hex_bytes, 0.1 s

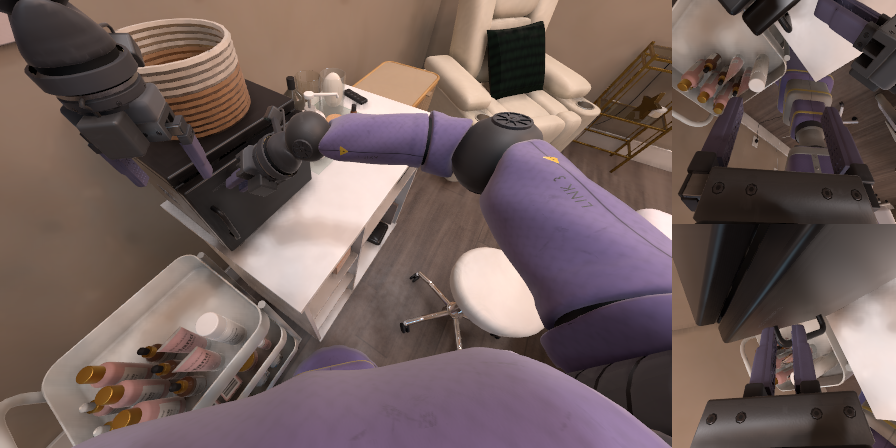R -176 299 283, -78 61 10, 61 72 33, 13. L -205 198 209, 0 100 0, 98 0 19, 68. Camera 493, 0 83 55, 100 0 0

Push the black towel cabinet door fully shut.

7F18367137FC7FB80537E7F38137FA800800801000
